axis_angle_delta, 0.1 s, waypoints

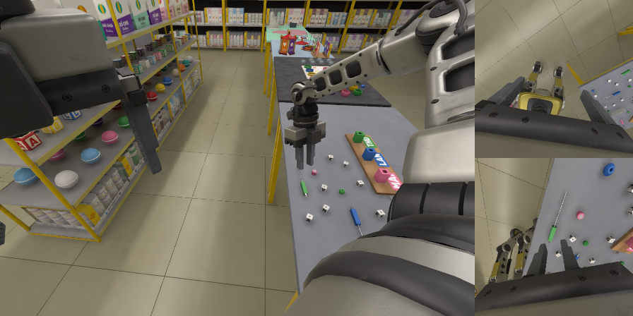R 330 -501 90, -29 6 -95, -20 -98 0, 27. L 278 -22 369, 0 0 -100, 0 -100 0, 110. Base. Camera 106 -53 500, 59 -48 -65, -63 -78 0

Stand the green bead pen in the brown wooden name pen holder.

right position: -0.4 -0.2 -2.2; rotation: 0.03 0.07 -1.00 13.7
left position: 0.1 0.0 0.0
base: 0.0 0.0 0.0
